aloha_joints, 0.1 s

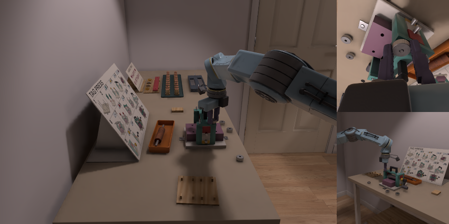R joints -20 69 -58 58 28 92 118, 731 -13 120, -1 1 -100, -12 99 1, 24. Torso joints 581. Base. Camera 127 605 529, 76 -51 -41, -57 -82 -3
[-0.355, 1.212, -1.012, 1.012, 0.481, 1.608, 2.068, 0.33, 0.581, 0.000, 0.000, 0.000]

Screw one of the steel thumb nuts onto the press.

[-0.347, 1.206, -0.990, 1.003, 0.465, 1.598, 2.002, 0.00, 0.581, 0.000, 0.000, 0.000]
